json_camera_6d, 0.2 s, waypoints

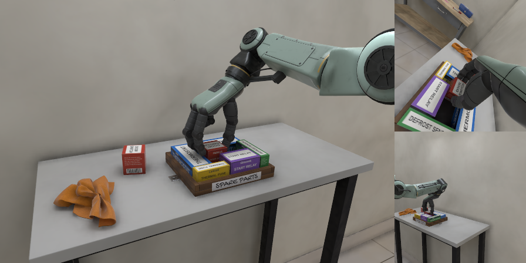R 37 34 692, -3 95 32, -90 11 -42, 48, tips 19 22 148, 31 89 150, 8 89 150, -13 51 68. Camera 339, 1 -94 -35
{"arm": {"position": [0.037, 0.034, 0.692], "rotation": [0.433, 0.306, -0.848, -0.901, 0.113, -0.419], "gripper": 0.048, "thumb": [0.019, 0.022, 0.148], "index": [0.031, 0.089, 0.150], "middle": [0.008, 0.089, 0.150], "ring": [-0.013, 0.051, 0.068]}}

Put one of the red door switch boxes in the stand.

{"arm": {"position": [0.037, 0.034, 0.692], "rotation": [0.432, 0.307, -0.848, -0.901, 0.114, -0.418], "gripper": 0.034, "thumb": [0.019, 0.025, 0.148], "index": [0.031, 0.087, 0.150], "middle": [0.008, 0.087, 0.150], "ring": [-0.013, 0.050, 0.069]}}
